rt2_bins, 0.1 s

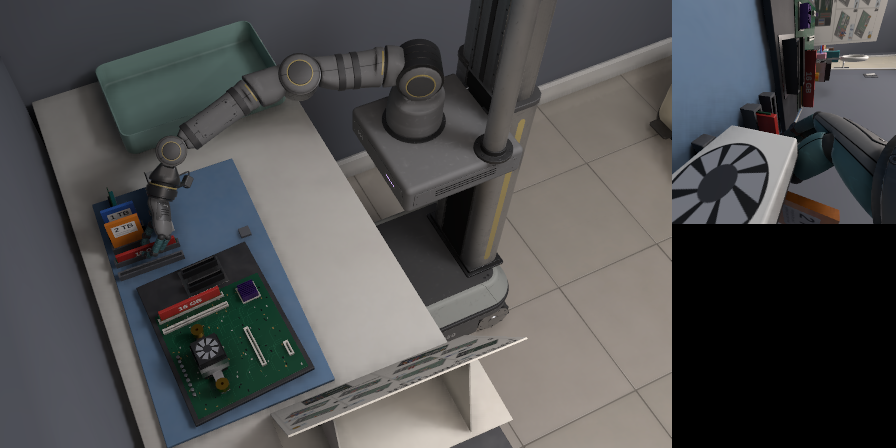R 735 56 45, 66 -2 -75, 3 100 0, 17, tips 12 25 104, 20 54 105, 6 54 106. Base. Camera 723 1065 1398, -23 -54 -81, -91 42 -2

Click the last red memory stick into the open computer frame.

0 128 128 128 128 128 128 235 128 128 128 128 128 128 128 128 128 128 128 128
